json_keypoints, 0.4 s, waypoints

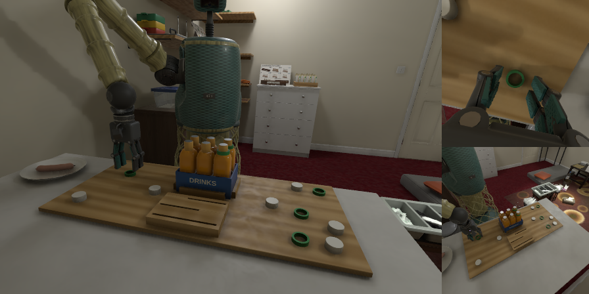R 625 -284 58, 0 0 -100, -29 -96 0, 56. Camera 1374 -22 373, -95 7 -32, 7 100 3
{"arm": {"points": [624.7, -284.1, 177.7, 636.1, -247.9, 57.8, 614.0, -320.1, 57.6]}}

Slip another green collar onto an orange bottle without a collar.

{"arm": {"points": [625.3, -284.0, 154.4, 636.7, -247.8, 34.5, 614.6, -320.0, 34.4]}}
